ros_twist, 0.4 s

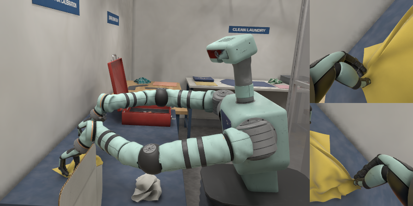R 709 -154 67, 0 0 -100, 100 2 0, 0, tips 11 30 105, 18 38 104, 3 39 105. L 710 45 13, 1 0 -100, -100 -1 -1, 13, tips 12 -24 105, 17 -52 105, 4 -47 105. Base. Camera 357 1011 528, 4 -97 -23, -100 -5 4

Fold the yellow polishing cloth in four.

right_twist: {linear: {x: 0.000, y: 0.000, z: 0.000}, angular: {x: 0.00, y: 0.00, z: 0.00}}
right_gripper: {position: 0.000}
right_thumb: {thumb_x: 0.000, thumb_y: 0.000, thumb_z: 0.000}
right_index: {index_x: 0.000, index_y: 0.000, index_z: 0.000}
right_middle: {middle_x: 0.000, middle_y: 0.000, middle_z: 0.000}
left_twist: {linear: {x: 0.000, y: 0.000, z: 0.000}, angular: {x: 0.00, y: 0.00, z: 0.00}}
left_gripper: {position: 0.000}
left_thumb: {thumb_x: 0.000, thumb_y: -0.013, thumb_z: 0.001}
left_index: {index_x: 0.000, index_y: 0.012, index_z: 0.001}
left_middle: {middle_x: 0.000, middle_y: 0.015, middle_z: 0.001}
cmd_vel: {linear: {x: 0.000, y: 0.000}, angular: {z: 0.000}}
